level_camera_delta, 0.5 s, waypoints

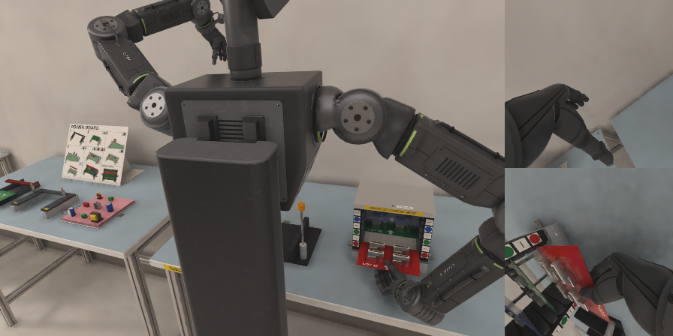R 315 648 734, -12 -19 97, 10 97 20, 0, tips 13 35 104, 18 46 106, 4 45 105, -10 42 102, -22 42 92. L -122 122 1229, 0 100 0, -36 0 -93, 81, tips 13 10 103, 18 -89 104, 3 -89 105, -11 -90 102, -24 -88 86. Base. Camera 1559, -4 40 91, 100 9 0

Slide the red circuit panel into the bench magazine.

R503499508500500500500t499510496i499493498m500498499r500500500l499499500 L500500500 B500500500
